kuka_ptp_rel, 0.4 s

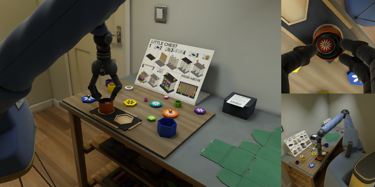R joints 133 18 -107 131 -60 28 47, 491 37 99, 0 1 -100, -92 38 1, 40, tips 0 -31 176, 15 31 178, -15 32 178. Torso joints 429. Base. Camera 300 -876 545, 33 84 -42, 93 -36 2

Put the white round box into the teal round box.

PTP_REL {A1 1.58, A2 -0.36, A3 -1.73, A4 0.29, A5 2.12, A6 -0.03, A7 -41.09}
GRIP(40.0)
SET_index({index_x 0.0, index_y -1.0, index_z 0.0})
SET_middle({middle_x 0.0, middle_y -1.0, middle_z -0.1})
